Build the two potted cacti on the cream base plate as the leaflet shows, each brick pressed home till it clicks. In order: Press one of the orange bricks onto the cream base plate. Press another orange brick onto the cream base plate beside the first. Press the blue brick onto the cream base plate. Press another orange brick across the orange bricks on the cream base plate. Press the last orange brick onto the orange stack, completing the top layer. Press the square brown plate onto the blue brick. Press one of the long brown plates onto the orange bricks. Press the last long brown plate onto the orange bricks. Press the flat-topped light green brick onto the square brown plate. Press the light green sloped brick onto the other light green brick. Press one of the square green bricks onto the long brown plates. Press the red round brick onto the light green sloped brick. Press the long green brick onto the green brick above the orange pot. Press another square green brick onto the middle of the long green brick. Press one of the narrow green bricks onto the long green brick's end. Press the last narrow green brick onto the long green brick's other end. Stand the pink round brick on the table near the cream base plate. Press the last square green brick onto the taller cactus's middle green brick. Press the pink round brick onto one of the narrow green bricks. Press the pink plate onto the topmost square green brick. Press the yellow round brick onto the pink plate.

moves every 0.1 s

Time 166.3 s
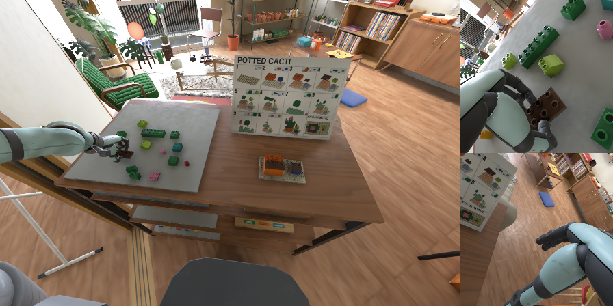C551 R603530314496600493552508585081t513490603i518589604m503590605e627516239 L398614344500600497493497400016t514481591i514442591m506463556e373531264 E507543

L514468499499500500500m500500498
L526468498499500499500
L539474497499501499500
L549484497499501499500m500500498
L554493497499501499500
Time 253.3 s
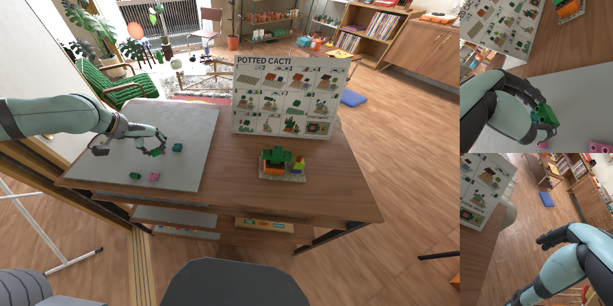C551 R603530314496600493552508585081t513490603i518589604m503590605e627516239 L443594331499600500422499438027t512482605i520443605m506442605e376525267 E507543

L551493500500487499500
L551493500500487500500
L551494500500486500500
L551493501501486500500
L551493501501487499500
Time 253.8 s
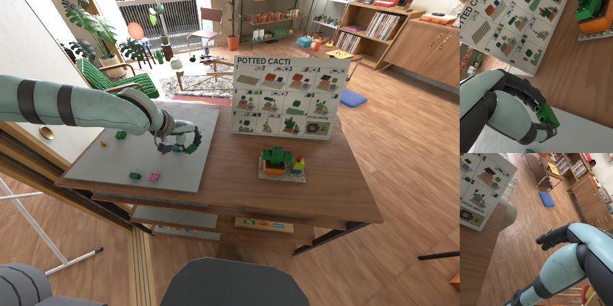C551 R603530314496600493552508585081t513490603i518589604m503590605e627516239 L471591332499600500440499420027t512482605i520443605m506442605e390520287 E507543

L550494501500487499500
L550493500500486500500e552490533
L551493500501486500500t502486496e556487528
L551493500501487499500
L550493501501487499500
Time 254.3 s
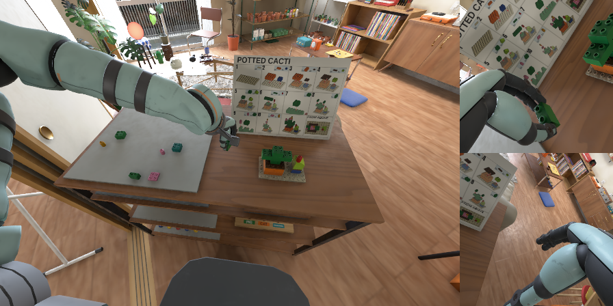C551 R603530314496600493552508585081t513490603i518589604m503590605e627516239 L500587333500600499462499408027t513482604i520442605m506442605e419514303 E507543

L549493501501487500500
L547494500500487500500
L543496500500488499500
L537499500501490499500
L527505500501492500500
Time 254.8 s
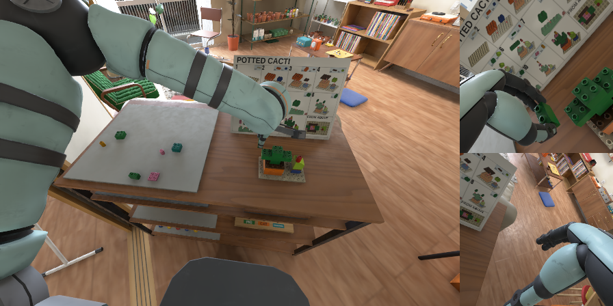C551 R603530314496600493552508585081t513490603i518589604m503590605e626516239 L524587334499600499483499401027t513482604i520442605m506442605e449512306 E507543

L516511500501494499500
L507512500501496499500
L501509499
L499507499
L499506499
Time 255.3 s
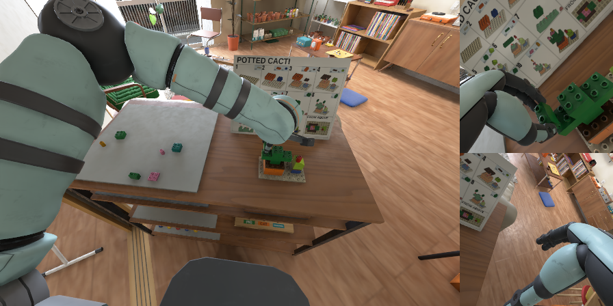C551 R603530314496600493552508585081t513490603i518589604m503590605e627516239 L527593334500600500488500401027t513482604i520442605m506442605e457516307 E507543

L499504499
L499502499
L499501499
L498500499
hold
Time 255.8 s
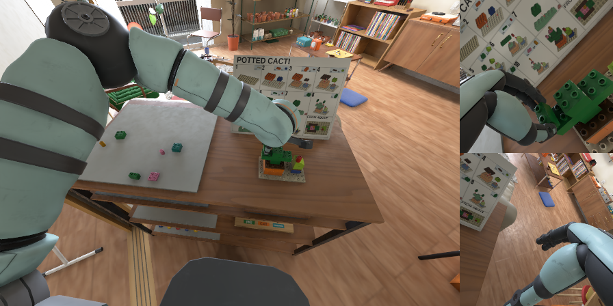C551 R603530314496600493552509585081t513490603i518589604m503590605e626516239 L527594334500600500488500401027t513482604i520442605m506442605e457517307 E507543

hold
L499499499
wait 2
L498500499
L498501500501499500500
L499501500
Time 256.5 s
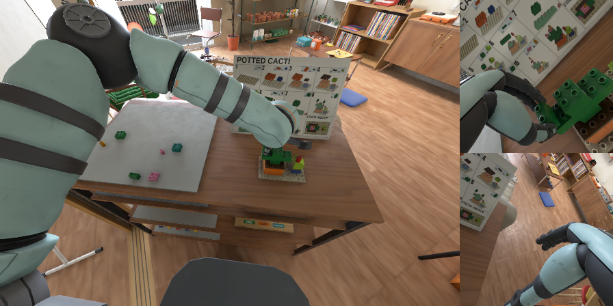C551 R603530314496600493552508585081t513490603i518589604m503590605e626516239 L527595334500600501489501401027t513482604i520442605m506442605e457517307 E507543

L500501499
L499500499
L498499500
L497499500
L497500499
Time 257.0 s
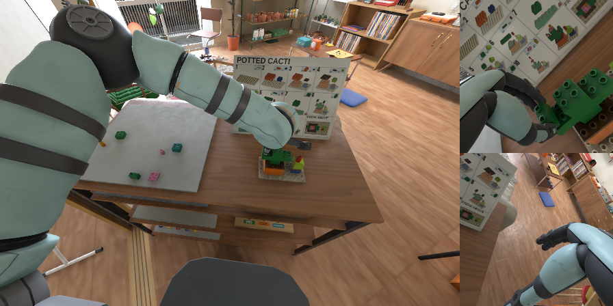C551 R603530314496600493552508585081t513490603i518589604m503590605e626516239 L527596334500600501489501401027t513482604i520443605m506442605e457518308 E507543

L498499498
L499499497
L500502498
L500504499
L498504500
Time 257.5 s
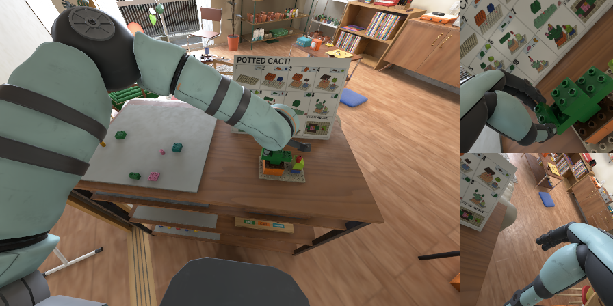C551 R603530314496600493552508585081t513490603i518589604m503590605e627516239 L527597334500600501489501401027t513482604i520442605m506442605e458518308 E507543

L498503500
L499502499
L501502499
L500501499
L499499499
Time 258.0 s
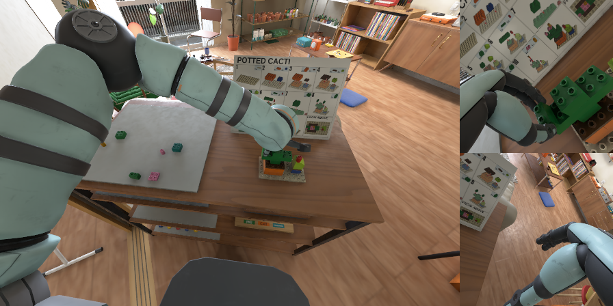C551 R603530314496600493552508585081t513490603i518589604m503590605e627516239 L527597334500600501489501401027t513482604i520443605m506442605e458518308 E507543

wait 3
Lt501493499i500504499m500503499
L499500499t500501500i500501500m500501500
L499499499i500499500m500499500
L499497499t500501500i500498500m500498500
L499489499t500501500i500497500m500497500
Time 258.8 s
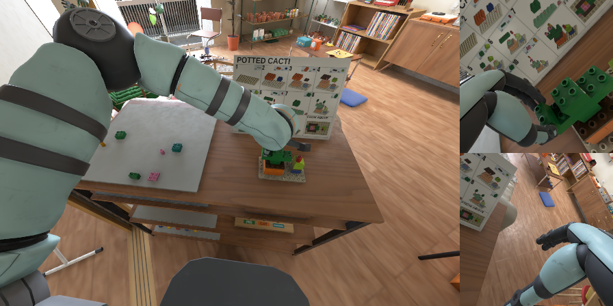C551 R603530314496600493552509585081t513490603i518589604m503590605e626516239 L527597334500600501489501401030t513484604i520441605m506441605e458518308 E507543

L497480499500501500500t500502500i500497500m500497500
L488477498500506500500t500509500i500490500m500491500
L476480496500512500500t500510500i500488500m500488500
L464490496500515500500
L457500496499517500500
